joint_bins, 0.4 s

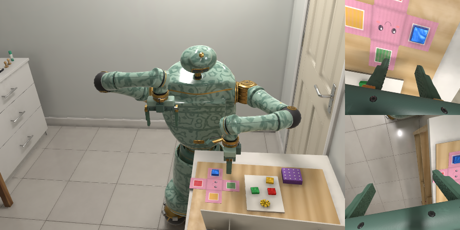R joints 148 37 -93 108 -97 123 -150, 453 -143 236, 0 0 -100, 0 100 0, 110. L joints 113 34 -83 103 -127 122 -66, 542 139 75, 0 0 -100, -100 5 0, 50. Torso joints 142. Base. Camera 1632 53 1005, -85 -11 -52, -9 99 -5

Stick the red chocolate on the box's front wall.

128 128 128 128 128 128 128 255 139 160 117 94 128 129 65 116 128 128 128 128
